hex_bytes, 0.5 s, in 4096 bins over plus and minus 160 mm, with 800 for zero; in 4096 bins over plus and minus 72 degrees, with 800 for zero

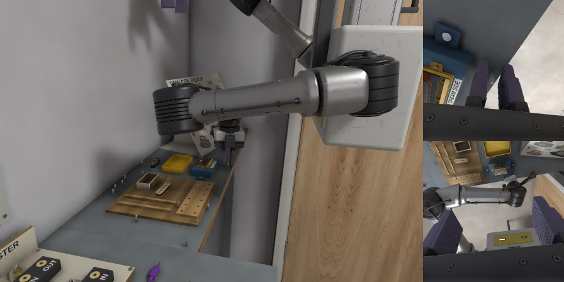R -101 -106 862, 0 100 0, 22 0 98, 94. L 64 354 892, 0 100 0, 100 0 3, 17. Base. Camera 381, 1 31 95, 100 -3 0

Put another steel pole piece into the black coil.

80080080080080080000080280280C800800800FF9800800800
